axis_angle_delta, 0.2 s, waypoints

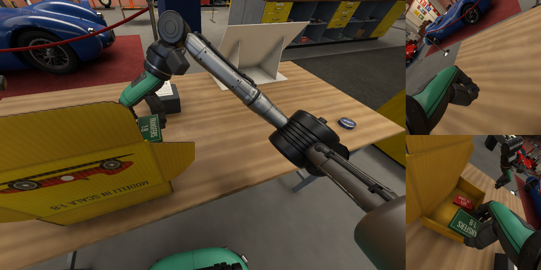R 466 80 917, -12 -4 -99, -17 99 -2, 52, tips 15 12 125, 20 79 125, 4 79 125, -12 79 122, -27 76 109. L 501 443 870, 2 -2 -100, -74 -67 0, 0, tips 13 -40 123, 22 -49 125, 4 -51 125, -12 -50 122, -28 -53 109. Base. Head -9 35. Camera 189 -13 1193, 64 -12 -76, -15 -99 4

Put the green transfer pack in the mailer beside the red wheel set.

right position: -3.1 3.9 -0.7; rotation: 0.09 0.13 0.99 7.1; gripper: 3.7; thumb: 0.1 2.2 -0.3; index: 0.1 -1.1 -0.1; middle: 0.0 -0.7 -0.1; ring: 0.0 -0.3 -0.1; little: 0.0 0.0 0.0
left position: 0.0 0.0 0.0; thumb: 0.0 -0.4 -0.1; index: 0.1 -0.1 0.0; middle: 0.0 0.0 0.0; ring: 0.0 -0.1 0.0; little: 0.0 -0.1 0.0
base: 0.0 0.0 0.0
